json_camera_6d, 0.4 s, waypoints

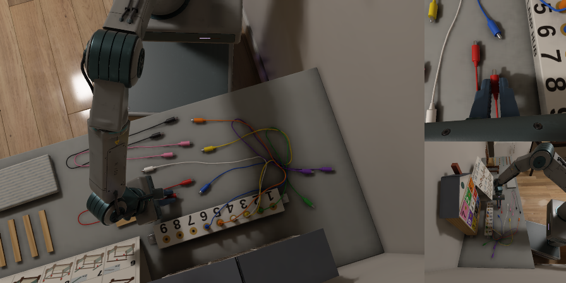R -113 145 1283, 55 1 84, 30 93 -21, 10. Camera 1309, -1 -21 -98
{"arm": {"position": [-0.113, 0.145, 1.283], "rotation": [0.782, -0.366, -0.504, 0.301, 0.931, -0.209], "gripper": 0.010}}

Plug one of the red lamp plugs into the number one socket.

{"arm": {"position": [-0.077, 0.107, 1.212], "rotation": [0.675, -0.673, -0.302, 0.535, 0.729, -0.428], "gripper": 0.000}}
